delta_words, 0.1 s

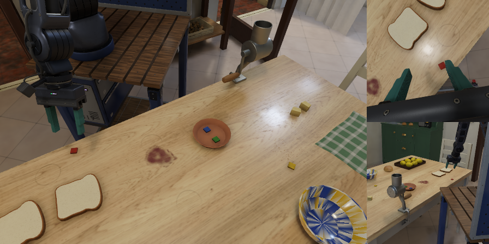R -310 483 404, -1 91 -41, -99 6 15, 65. Camera 604, 1 75 67, 100 -2 0

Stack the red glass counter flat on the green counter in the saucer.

R left 8 down 18 away 3 tipnear 3 ccw 10 tipleft 2 close 2
